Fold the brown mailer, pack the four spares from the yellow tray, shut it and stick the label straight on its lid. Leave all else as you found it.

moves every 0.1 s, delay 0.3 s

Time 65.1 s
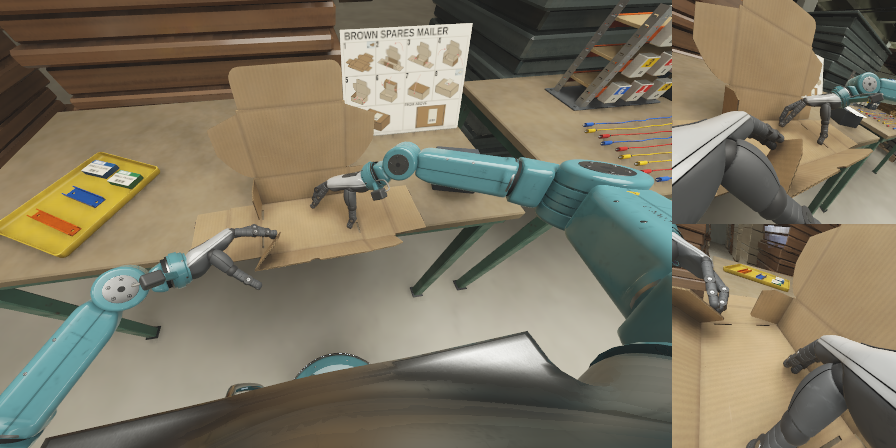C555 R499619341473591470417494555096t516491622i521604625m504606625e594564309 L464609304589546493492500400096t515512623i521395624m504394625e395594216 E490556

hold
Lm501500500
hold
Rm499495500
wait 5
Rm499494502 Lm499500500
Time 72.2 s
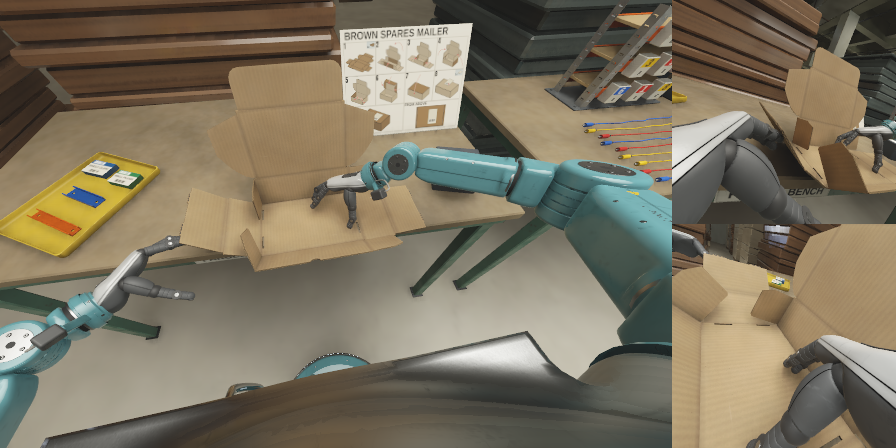C555 R499620341473591470417494555096t516491622i521604625m504606625e594564309 L428607298587542527522517404096t515512623i521394624m504394626e399589191 E490556

hold
hold
hold
hold
Li501500500
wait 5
Rm499494502
Li501500500
hold
hold
Li501501500
hold
Rm499495501
hold
Li501502500
Li501504501
Li501506502
Li500507503
Li500508502
Li500505501
Li500502500
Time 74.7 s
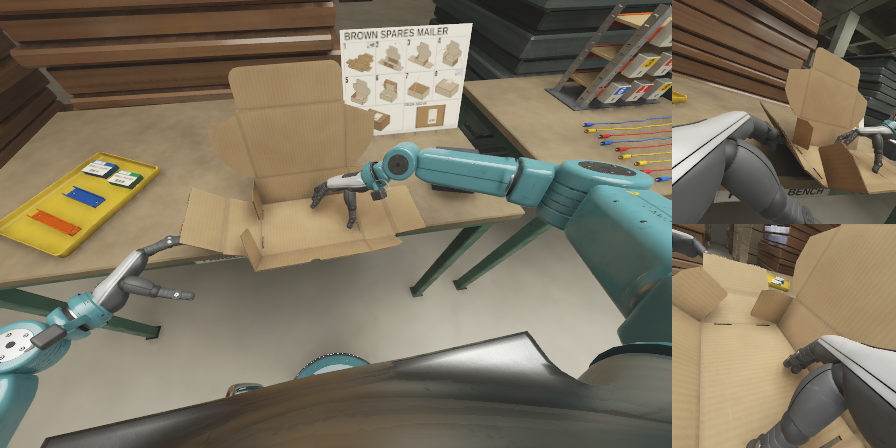C555 R499619341473591470417494555096t516491622i521604625m504606625e594564309 L428607298587542527522517404096t515512623i522399625m504394626e399589191 E490556

hold
Rm498495501
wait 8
Rm499495500 Li500501500
hold
hold
Rm500495501
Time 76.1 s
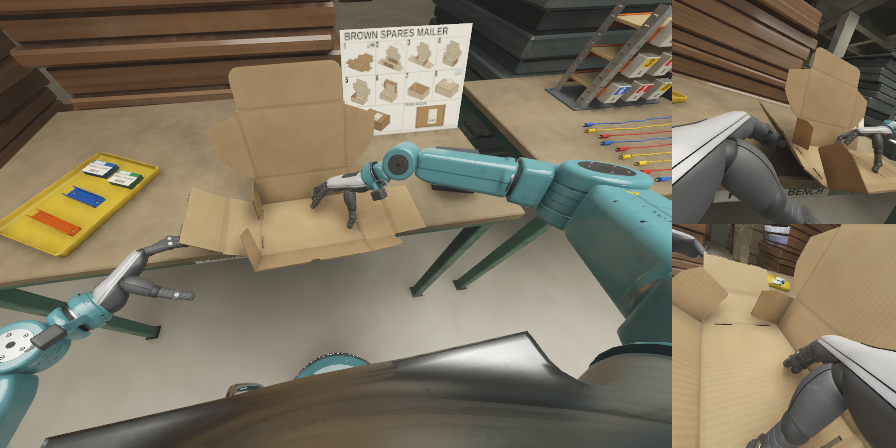C555 R499619341473591470416494555096t516491622i521604625m504606625e594564309 L428607298587542527522517404096t515512623i521404626m504394626e399590191 E490556

hold
Rm500495502
Li501501500
hold
Li501502501
hold
Li500502501
hold
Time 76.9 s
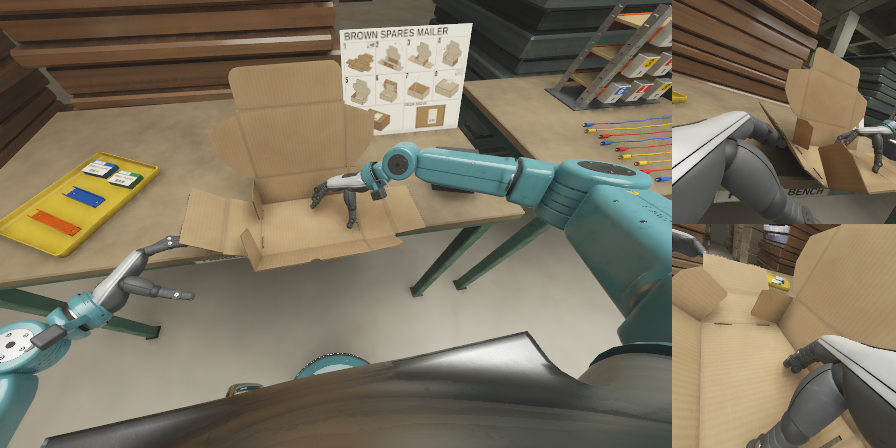C555 R499620341473591470417494555096t516491622i521604625m504607625e594564309 L428607298587542527522517404096t515512623i521404626m504394626e399589191 E490556

Li500502500
Rm499494502 Li500501500
Li501500500
Li501498499
Li501497499
hold
L502501502502500500500
L506502504508499500500
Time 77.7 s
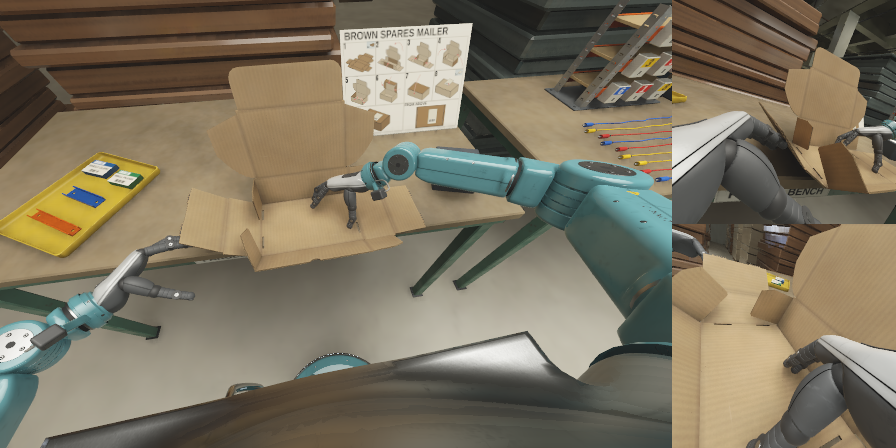C555 R499619341473591470417494555096t516491622i521604625m504606626e594564309 L428608298587542527522517404096t515512623i521406627m504394626e399589191 E490556

Rm499495501 L509504505513499500500
L510505505515499500500i500500501
L510505506515499500500
L510505506515499500500i500502500
L510504505515499500500
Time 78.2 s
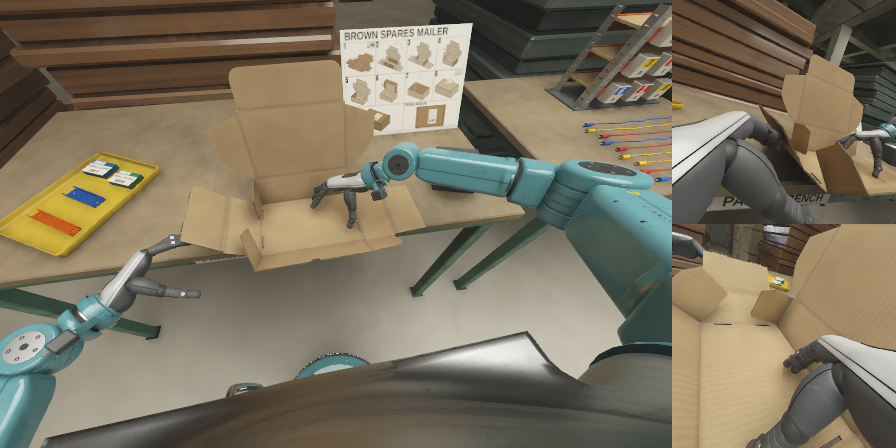C555 R499619341473591470417494555096t516491622i521604625m504606626e594564309 L430608299586538534523530407096t515512623i521404626m504394626e409597192 E490556

L510504505515499500500i501500499
L512504505512498500500
L516502505506496500500i501499500
L519499505502495500500
Rm499495500 L520498504501494500500i500501501
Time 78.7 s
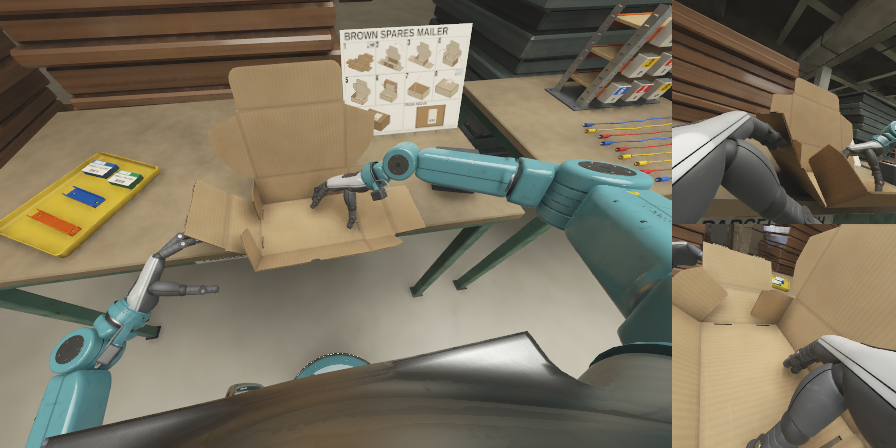C555 R499619341473591470417494555096t516491622i521604625m504606625e594564309 L435610302585527545525554420096t515512623i521404626m504394626e425606196 E490556

L522499504501492500500i500502501e518500490
L527498505501489498500i500503501e520498487
Rm499495501 L528497505502486496500e528497487
L526497504504485493500i500503500e539497490
L519496508501488492500e525499496
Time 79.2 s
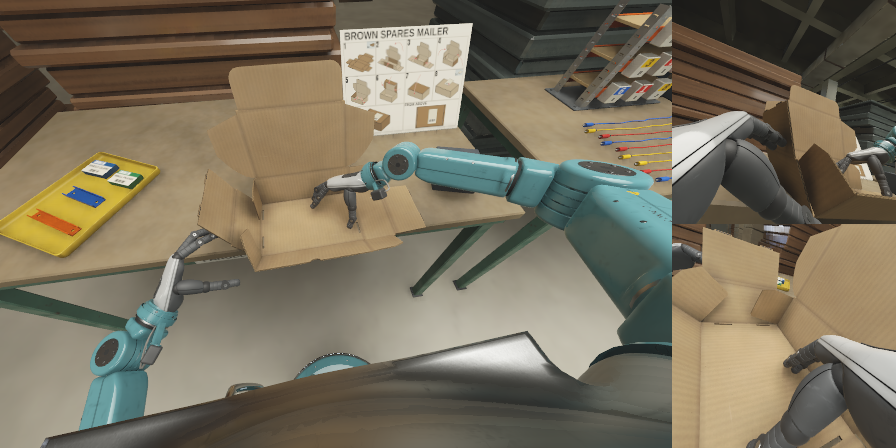C555 R499619341474591469416494555096t516491622i521604625m504606625e594564309 L446609305579524557535558426096t515512623i521403626m504394626e436607192 E490556

L510492517495497491500i501501500e482503506
Rm499494502 L503489522494504494500e452504514
L499487521498505501500e455503519
L500489517503504506500e477503519
L501491513507503506500t501497501
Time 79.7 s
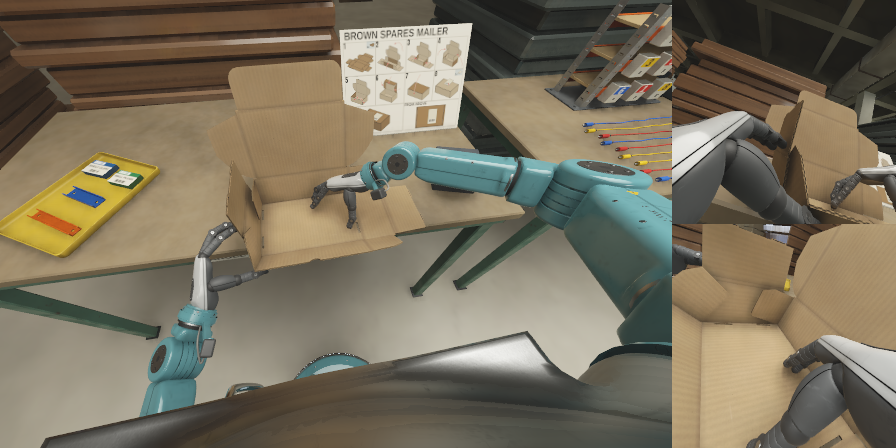C555 R499619341474591469416494555096t516491622i521604625m504607625e594564309 L455605311571515569554551433096t514513622i521406626m504394626e436607193 E490556

L501493510510503505500
L501494508511503504500t501495502
L501494507511504505500
L502495504511505506500t501493502
L503496501510506506500t501492502i499500500
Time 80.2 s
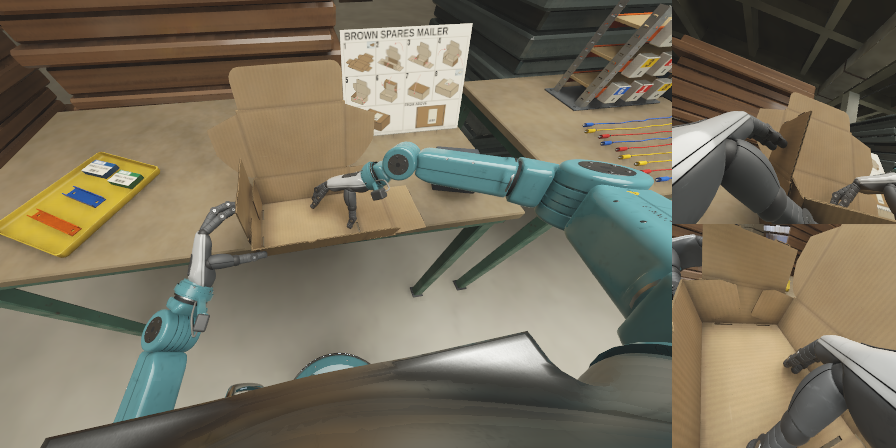C555 R499619341473591470417494555096t516491622i521604625m504606625e594564309 L455600317574515565545561435096t515516622i521405627m504394626e434610201 E490556

L504496499510506506500t500492502
L503496501507506507500t500492502
L503498504500507507500t499492502
L504499506495507508500i501500500
L504499506493507508500t498492502
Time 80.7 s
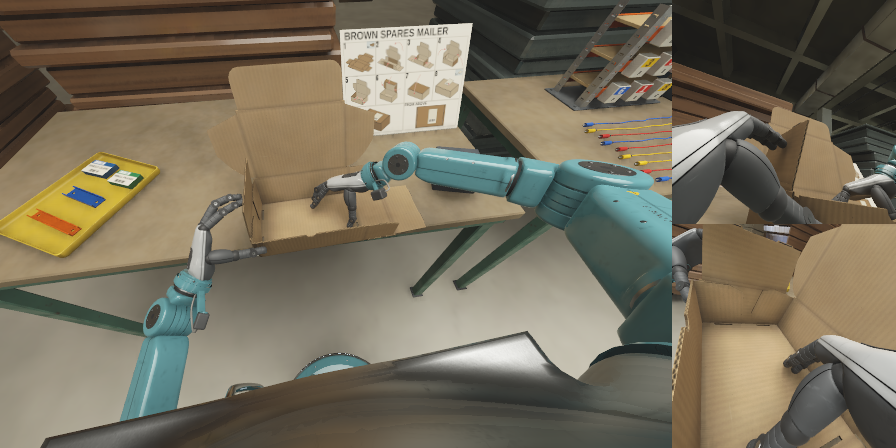C555 R499619341473591470417494555096t516491622i521604625m504606625e594564309 L457598317579512560531576443096t517514622i520405626m504394626e434611207 E490556

L504499507492507508500e465491511
L504500507492508508500t498494501e464489514
L504501507491508509500t497495500e462486516
L504502507490507509500e459482518
L503502507490507509500t497496500
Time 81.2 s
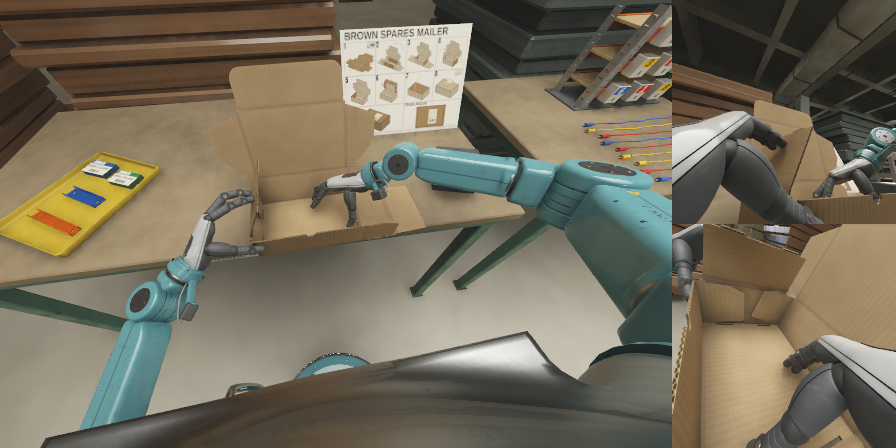C555 R499619341473591470417494555096t516491622i521604625m504607625e594564309 L459598319584529547513573433096t517512623i521405626m504394626e416607212 E490556

Rm500494501 L502503507489507509500i500501500
L502504507488506509500
Rm501494501 L502505507488504509500
L502505507488502510500t496497501i500496500
L502506507487501510500t496497500i500490498
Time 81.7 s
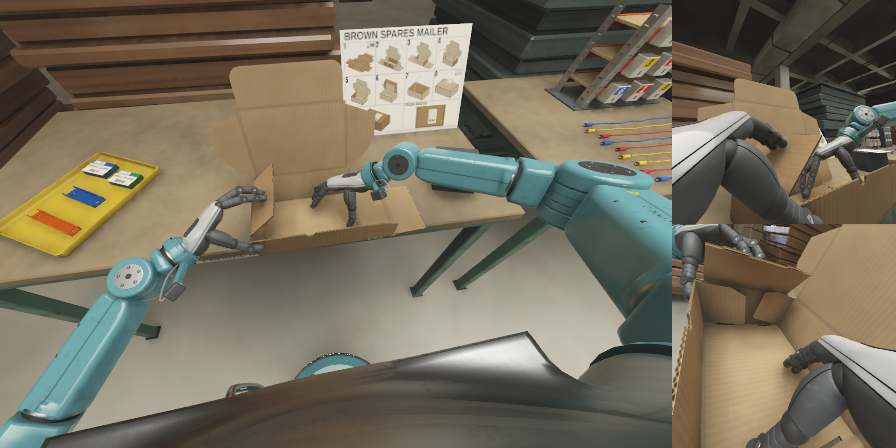C555 R499619341473591470417494555096t516491622i521604625m503607625e594564309 L461599321583548528493560420096t517510622i521405626m504394625e396596222 E490556

L502506506488500510500
L502506505490499511500i500493498
L502506505491498511500
Rm500495502 L501507505490498512500m497502500
L501507505490497512500m496502500
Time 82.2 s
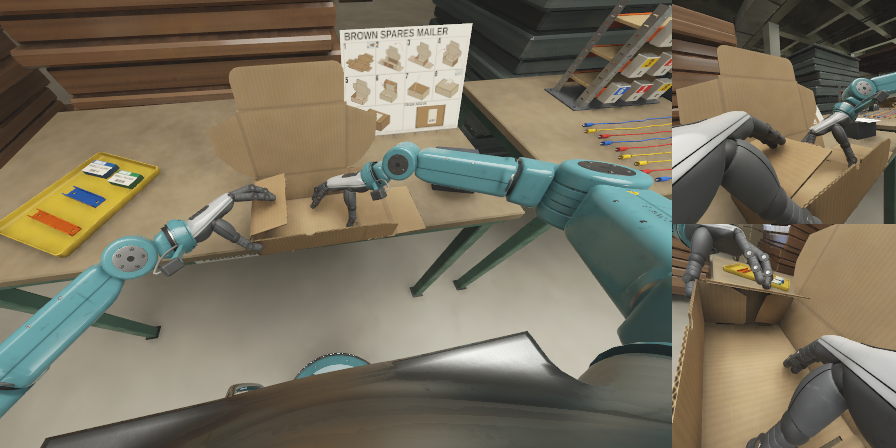C555 R499619341473592470417494555096t516492622i521604625m504606625e594564309 L462602322574566515483540410096t515509622i521397625m506393625e387586232 E490556

L502508505490497512500
Rm499497501 L501508505491497510500t500498501m495502501
Lt501498501m495503502
L500505503t502498501
Rm498498500 L500505503497500501500
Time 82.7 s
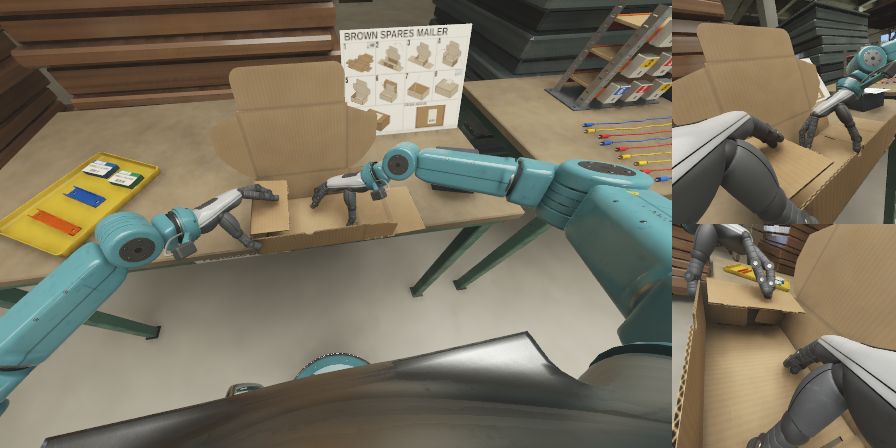C555 R499619341473591470417494555096t516492622i521604625m505605626e594564309 L462604323559580509481525405096t513509622i521394624m506393624e388586239 E490556

Lt502497501
L499506502m496501501
Rm498499500
Rm498499501
Lm496501500
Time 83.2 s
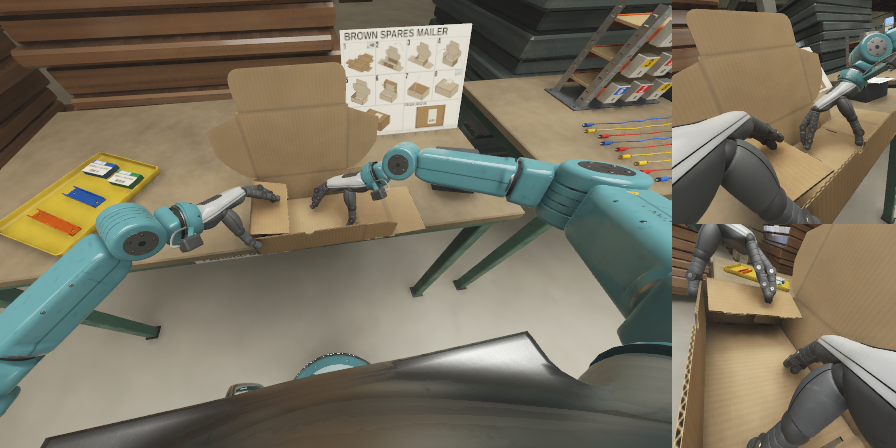C555 R499619341474591469416494555096t515492622i521604625m505605625e594564309 L463603324557582508481523404096t516510622i521394624m504394626e389586240 E490556

Rm498499501
hold
Rm498500500
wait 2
Lt499498500
hold
Rm497501501
hold
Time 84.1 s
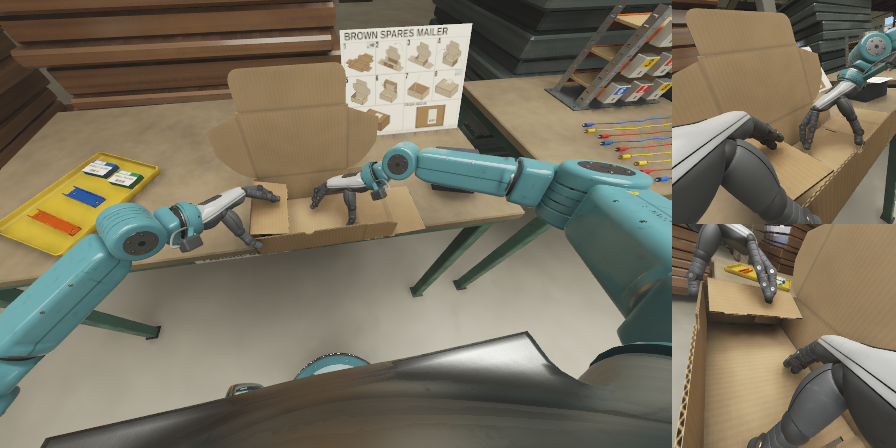C555 R499619341474591469416494554096t515493622i521604625m504605625e594564309 L463603324557582508481522404096t516508623i521394624m504394625e388586240 E490556

hold
hold
Rt498500500
Rm498502500
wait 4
Rm498503499
Lm497501500
hold
hold
Rt499500500
hold
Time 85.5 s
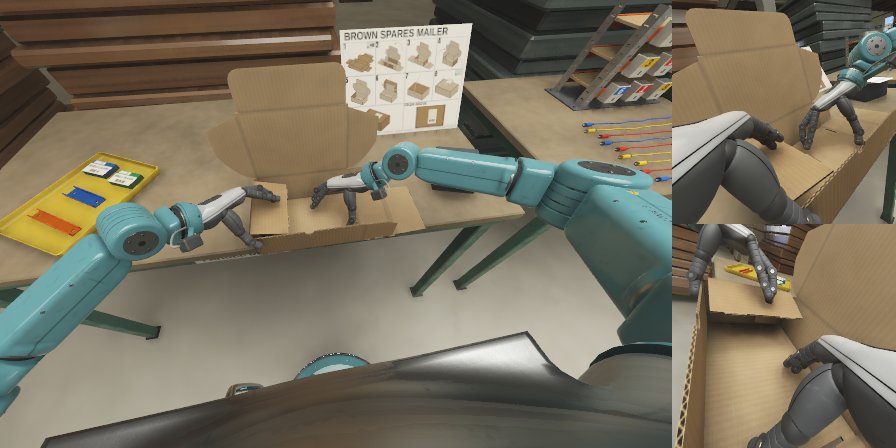C555 R499619341474591469416494554096t515493622i521604625m504607625e594564309 L463603324557582507481522404096t516509622i521394624m504394625e389586240 E490556

hold
hold
hold
hold
Rm498501501
Lt498499501
Rm499501501
Lm497501501
Lt499497500
hold
hold
hold
Rm498501500
hold
hold
hold
Lm498501500
hold
Rt499500500
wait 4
Lm497502501
hold
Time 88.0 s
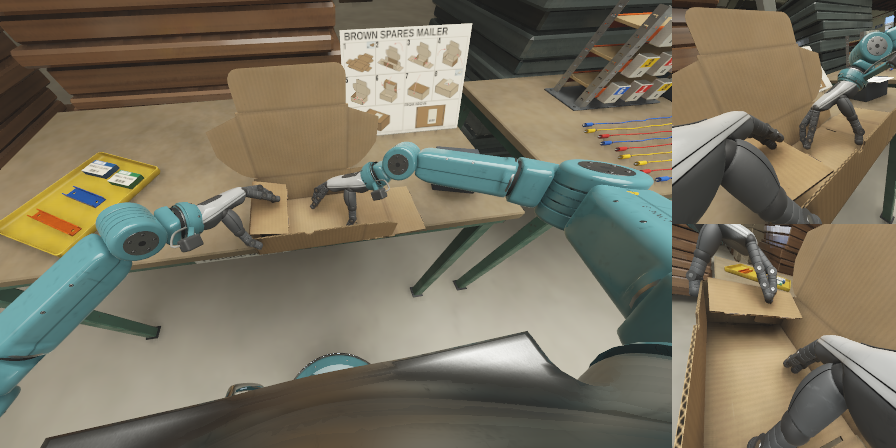C555 R499619341474591469416494554096t516493622i521604625m504607625e594564309 L463603324557582507481522404096t516509623i521394624m504394625e389586240 E490556

hold
hold
Lt499499501
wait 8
Rm497500500
hold
hold
Lt499497500
hold
Lm498502500
hold
hold
hold
Rt500500501 Lm498502501
Rm498500500
hold
Rm498501501
hold
hold
hold
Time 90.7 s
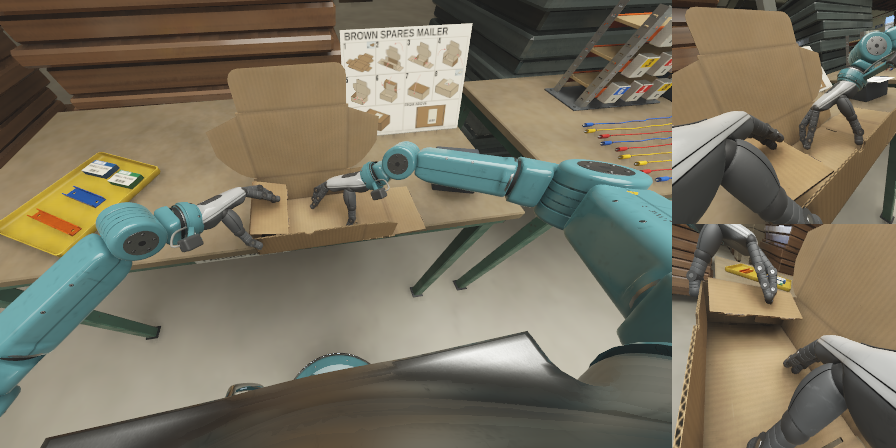C555 R499619341474591469416494554096t516493623i521604625m504606626e593564309 L463603324557582507481522404096t516509623i521394624m504394625e389586240 E490556

Rm499501500
Lm497501501
hold
hold
Lt498499500
hold
hold
Rm498502500
hold
hold
Lm498502500
hold
hold
hold
hold
Rm498502499
hold
hold
Rm498501500
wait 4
Rm498500501
hold
Lm497502500
hold
hold
Rt499500500
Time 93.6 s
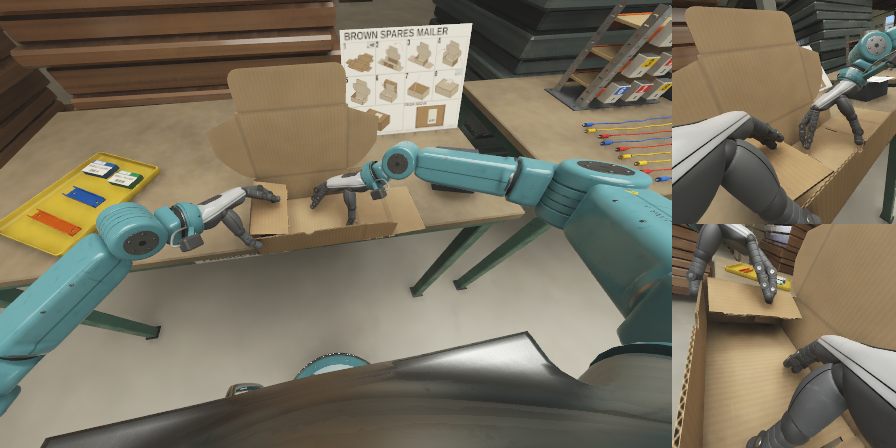C555 R499619341474591469416494554096t516493623i521604625m504607625e593564309 L463604324557582507481522404096t516509622i521394624m504393625e389586240 E490556

hold
Lm498503501
hold
hold
hold
hold
Rm498500501
hold
hold
hold
Rm499500500 Lm498503501
hold
hold
Rt498500500
Rm498499500
hold
hold
hold
hold
hold
Rm499499501
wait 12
Rm499498500
hold
hold
hold
hold
Lm498504501
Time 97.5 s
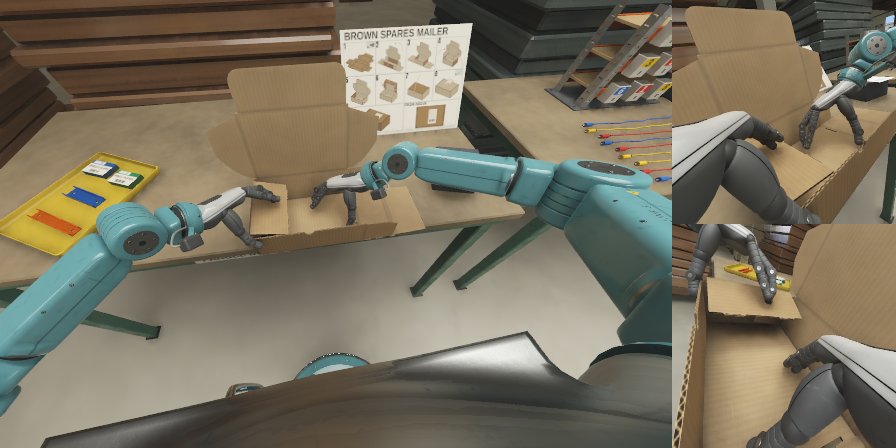C555 R499619341474591469416494554096t516492623i521604625m504607625e593564309 L463604324557582507481522404096t516509622i521394624m504394625e389586240 E490556

Rm499498501
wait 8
Lm498503500
hold
Rm499498501
Lt498498501
hold
hold
hold
Lm498504501
Rm498498501
hold
hold
L499505499498501501500
R501513495 L498505496498502501500m498504501
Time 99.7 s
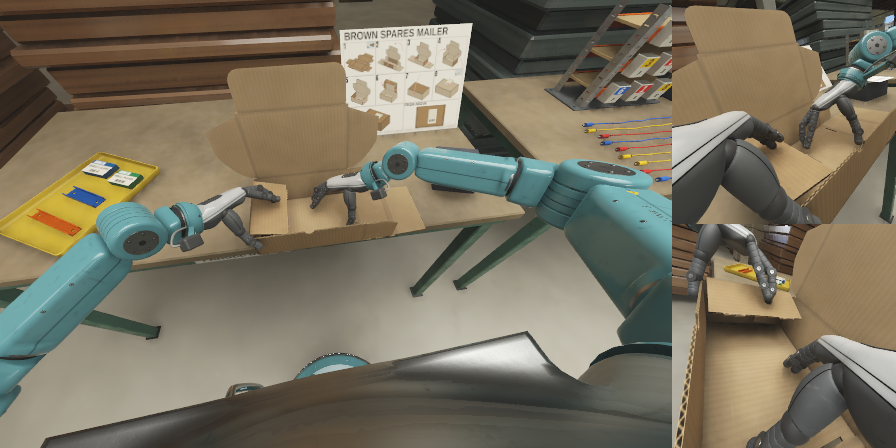C555 R499619341474591469416494554096t516492623i521604625m504606625e594564309 L463604324557582507481522404096t515509623i521394624m504394625e389586240 E490556

R501496495e505494500
R502476495 L499504499499501500500
R507462500502506502500t500498500m500498500
R514464503504513503500t501496500m501501499 Lm499507502
R519477505505517503500t501496500
R520488505506517504500 Lt498499500
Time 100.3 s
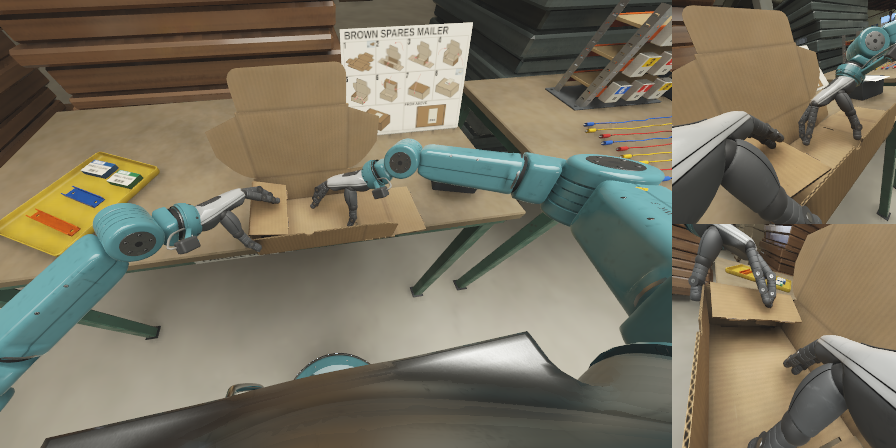C555 R499613339473591470417494555096t514493623i521604625m502605626e598559308 L462603322557582506479522405096t516508623i521394624m503392625e388585239 E490556

R520494505506518504500m501501500 Lm499506501
R521496505506518504500t500499500
R521497505506518503500
R520497505506518503500
R520497506506518503500 Lm499506500
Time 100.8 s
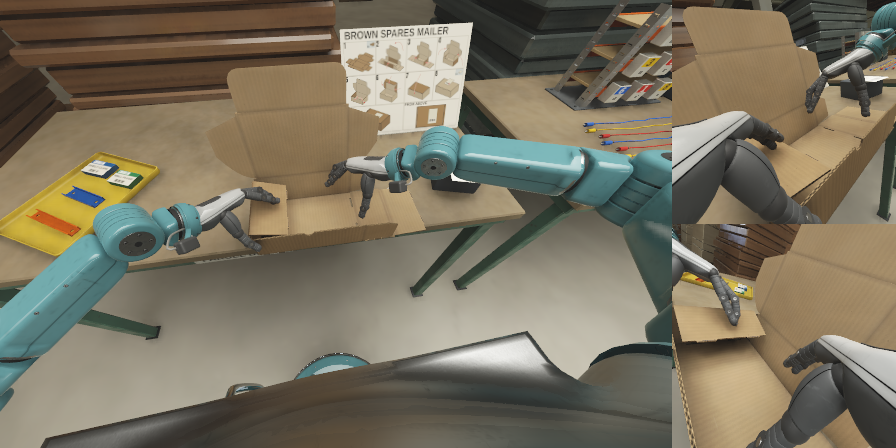C555 R509603343461591489438482577096t515488623i521604625m504606625e611557300 L462604322557582506479522405096t515509623i521394624m504393626e388585239 E490556

R520498506507518503500
R520498506507519503500 Lm500506500
R519497506506519504500 Lt499498500
R519497508506518504500
R518498512506517503500 Lm499504501
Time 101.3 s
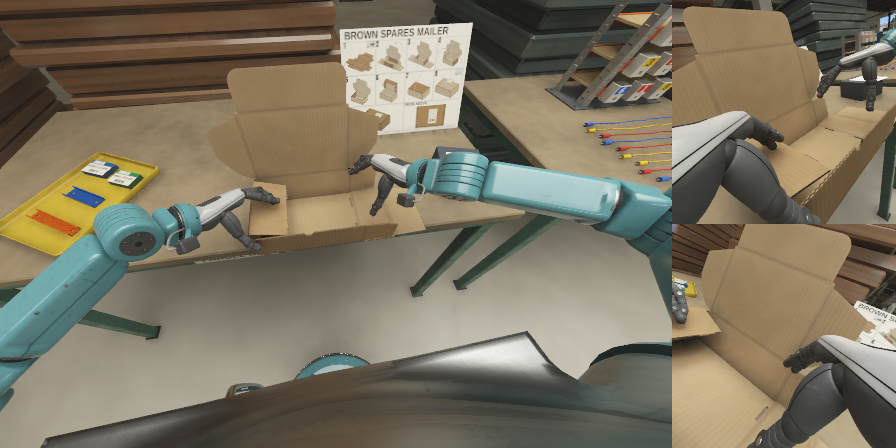C555 R520601346456589514468470590096t515487623i521604625m504607625e618563290 L462604322557582506479522405096t515509623i521394624m504394625e388585239 E490556

R511502525505514502500e493509503
R501508536503509501500e484511513
R489519533502505501500e478518514 L499504500m499504501
R481529520 Lm499503501
R481531507
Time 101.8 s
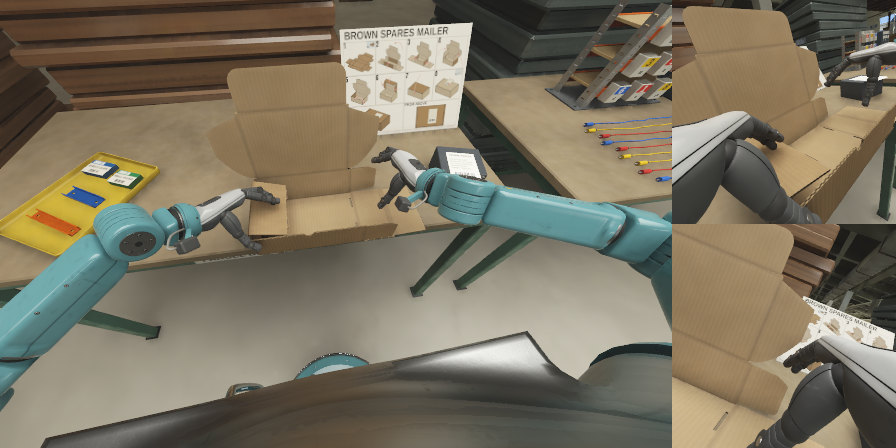C555 R528601356458584535497460591096t515487623i521604625m504607625e616568289 L462604322557582506479522405096t516508623i521394624m504395625e388585239 E490556

R486527500
R492519498
R497512499t500503501i500499500m500497500 Lm498503500
R500510498
R500510497t500506502i500501500m500498500 Lt498499500
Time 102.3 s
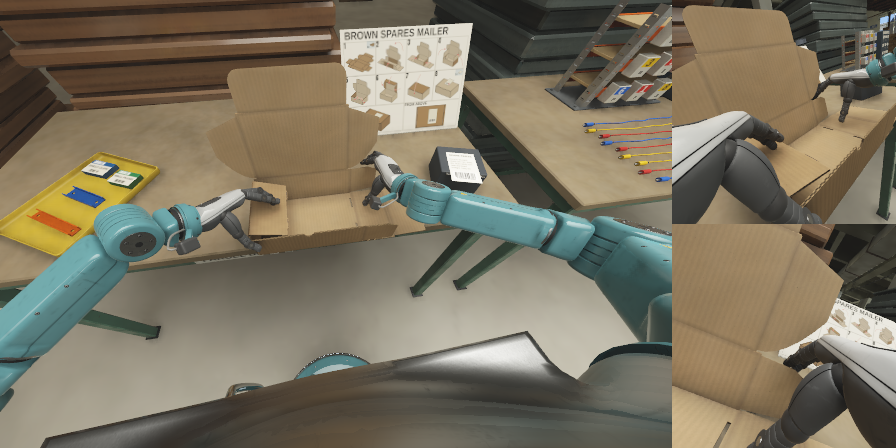C555 R520614363458583537500459591096t515488623i521604625m504607625e607578291 L462604322557582506479521405096t516508623i521394624m504394626e388585239 E490556

R499510497t500506502i500501500
R499510497t500513502i500496501m500497500 Lm499503501
R499511497t500522503i500488503m500493501
R499511497t500532502i499481504m500490501
R499510498t500529501i499483503
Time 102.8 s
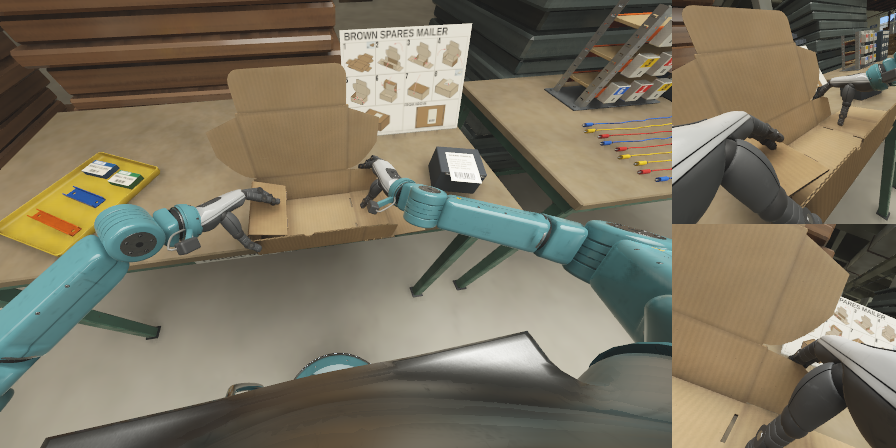C555 R520614362458583537499459591096t516492624i521603625m504604625e607578291 L462604322557582506479521405096t516508623i521394624m504394625e388585239 E490556

R499508498t499519498i499487501m500494500 Lm500501500
R500506498t499516495i500486498m500482498
R500506499t499511494i500484495m500481498 Lt498499500
Rt498482499i501505497m500493499 Lm500501500
Rt499472501i501516497m500508500
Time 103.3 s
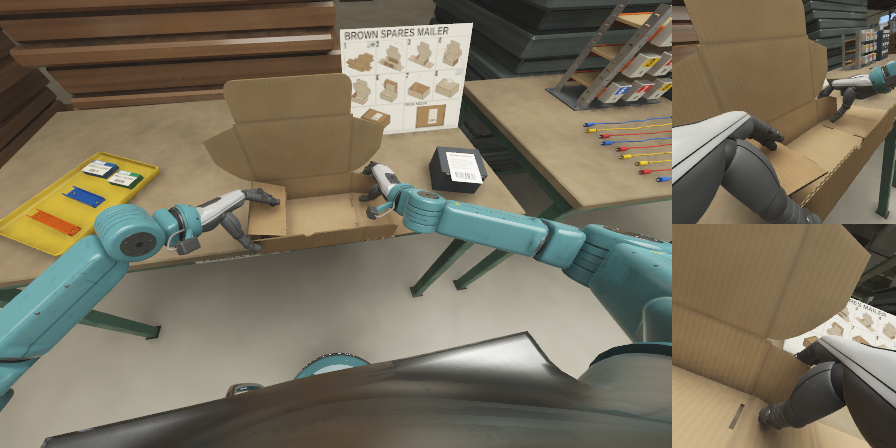C555 R520617360459583537500459591047t517526626i520583629m504593626e607580290 L462604322557582505479521405096t516508622i521394624m503395626e388585239 E490556

R500501500t499468502i501527498m500516501 Lm500501500
R500500500500500500500t499472501i501522498m500513501 L500500500500500500500
Rt498470499i500508500m500507500 Lm500501500
Rt497469497i500498501
Rt496470496i499494502 Lt500499500
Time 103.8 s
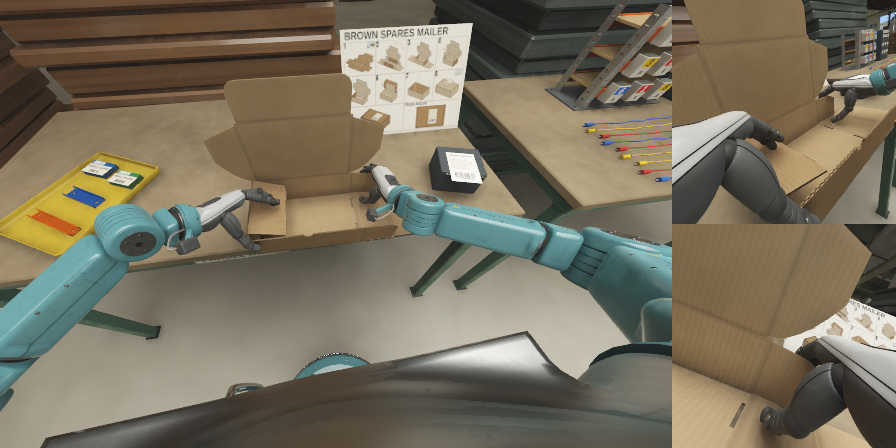C555 R520617361458582538500458591058t517519624i521594624m504590625e607580290 L462604322557582505478521405096t515508622i521394624m504394625e388585239 E490556

Rt495471494 Lm500501501
Rt494473493 Lt501499501
Rt493474492i500499500
Rt493475493
Rt492475493
